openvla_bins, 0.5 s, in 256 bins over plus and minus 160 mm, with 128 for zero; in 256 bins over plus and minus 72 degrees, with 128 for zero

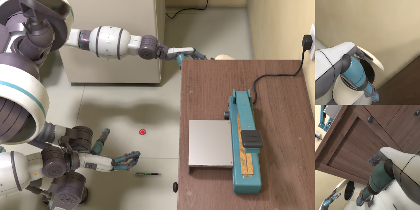R -134 142 1569, 58 -48 66, 77 59 -24, 119, tips 21 -14 152, 30 130 154, 6 130 155. L 184 -143 1906, 60 80 -2, -74 54 -40, 87, tips 21 14 152, 22 -133 151, 8 -54 93. Camera 1879, -5 -65 -76

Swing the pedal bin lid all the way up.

128 128 128 128 128 128 255 128 128 128 128 128 128 128 128 128 189 97 83 132 122 127 184 128 128 128 128 131 129 128 128 128
